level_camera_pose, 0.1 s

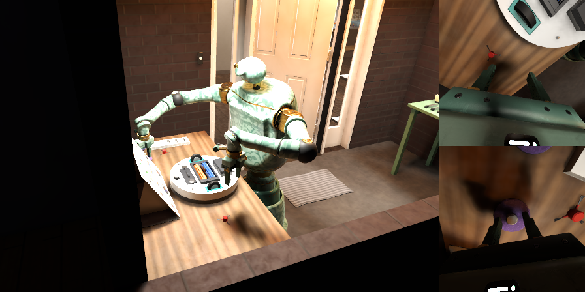R -402 1000 1651, -1 100 0, 62 0 78, 44. L 81 844 1224, 0 100 0, 62 0 78, 68. Base. Camera 1022, 1 49 87, 100 -3 0
R399750663499600500562500578044 L520711556500600500562500578068 B500500500

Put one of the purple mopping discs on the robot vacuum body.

R399750663499600500562500578004
